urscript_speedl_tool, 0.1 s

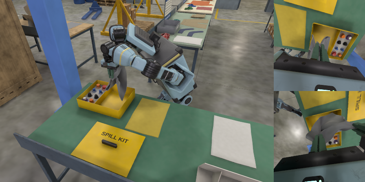R -122 601 1185, 0 100 0, -37 0 -93, 2. L -183 648 1057, 1 100 0, -92 1 39, 6. Base. Camera 996, -1 59 81, 100 1 0

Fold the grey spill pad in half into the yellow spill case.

speedl(in_tool([0.000, 0.000, 0.000, 0.00, 0.00, 0.00]), a=5) # right
rq_move(252) # right
speedl(in_tool([0.000, 0.000, 0.000, 0.00, 0.00, 0.00]), a=5) # left
rq_move(246) # left
set_base([0.000, 0.000, 0.00])
